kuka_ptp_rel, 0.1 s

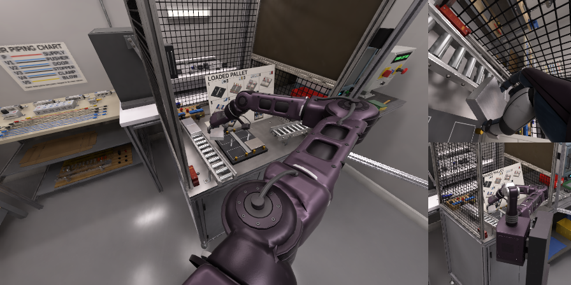R joints 75 115 -84 106 110 -42 -58, 326 -514 117, 19 -30 -93, 83 56 -1, 36, tips 13 7 105, 14 73 105, 5 38 53, -8 35 47, -18 35 43. Torso joints 688. Base. Head -60 43. Camera 91 -76 514, 36 -63 -68, -87 -50 0

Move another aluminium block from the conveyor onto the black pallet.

PTP_REL {A1 -2.22, A2 1.89, A3 0.20, A4 2.79, A5 -5.07, A6 3.38, A7 7.59}
GRIP(21.3)
